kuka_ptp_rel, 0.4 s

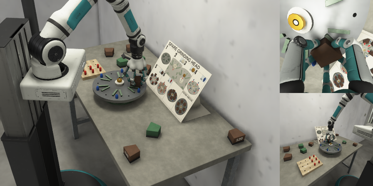R joints -48 47 105 0 28 49, 403 378 110, 0 0 -100, 100 -1 0, 58, tips 0 -39 146, 33 -12 145, 21 29 146, -21 29 146, -33 -12 145. Torso joints 822. Base. Camera 475 -1098 1082, -3 81 -58, 100 5 2

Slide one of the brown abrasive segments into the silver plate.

PTP_REL {A1 -1.01, A2 -0.65, A3 1.43, A4 -0.08, A5 -0.79, A6 1.07}
GRIP(43.0)
SET_base({forward 0.2, left 0.0, turn_left -0.05})
